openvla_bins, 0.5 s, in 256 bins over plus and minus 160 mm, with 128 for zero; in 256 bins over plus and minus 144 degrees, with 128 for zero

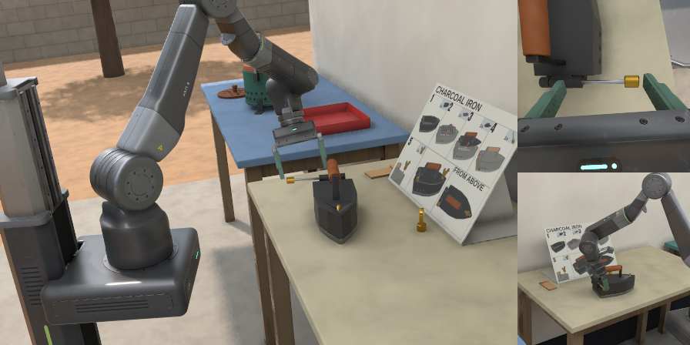R 118 -7 1556, 23 97 -4, -97 23 6, 106. Camera 1469, -10 -93 -36

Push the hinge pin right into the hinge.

130 138 133 128 128 128 245
